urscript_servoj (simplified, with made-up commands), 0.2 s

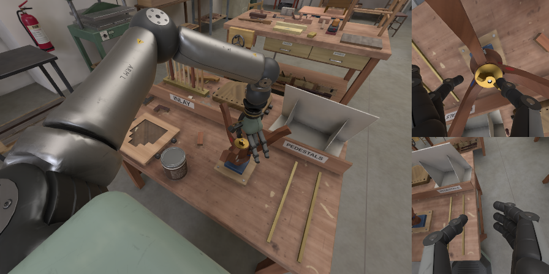R joints 119 95 -107 138 -62 -19 -136, 503 -368 1125, 70 9 -71, -3 -99 -15, 48, tips 0 -33 145, 23 32 147, 0 32 147, -23 32 147. L joints 108 23 -122 86 -66 18 33, 592 162 986, 0 0 -100, 49 87 0, 62, tips 0 40 145, 23 -103 129, 0 -40 146, -23 -102 129. Torso joints 793. Base. Head 33 48. Camera 120 42 1519, 56 37 -74, 55 -84 0
right: servoj([2.0720, 1.6539, -1.8620, 2.4047, -1.0845, -0.3256, -2.3771])
right: rq_move(158)
right: set_thumb([0.000, -0.033, 0.145])
right: set_index([0.023, 0.032, 0.147])
right: set_middle([0.000, 0.032, 0.147])
right: set_ring([-0.023, 0.032, 0.147])
left: servoj([1.8806, 0.4044, -2.1293, 1.5025, -1.1550, 0.3062, 0.5771])
left: rq_move(130)
left: set_thumb([0.000, 0.040, 0.145])
left: set_index([0.023, -0.103, 0.129])
left: set_middle([0.000, -0.040, 0.146])
left: set_ring([-0.023, -0.102, 0.129])
set_torso([0.793])
set_base([0.000, 0.000, 0.0000])
set_head([0.5782, 0.8293])

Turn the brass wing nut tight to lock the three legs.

right: servoj([2.0722, 1.6559, -1.8616, 2.4053, -1.0846, -0.3250, -2.3782])
right: rq_move(157)
right: set_thumb([0.000, -0.034, 0.146])
left: servoj([1.8683, 0.3564, -2.1268, 1.4365, -1.1557, 0.3257, 0.5624])
left: rq_move(123)
left: set_thumb([0.000, 0.043, 0.145])
left: set_middle([0.000, -0.039, 0.146])
set_base([0.000, 0.000, 0.0002])
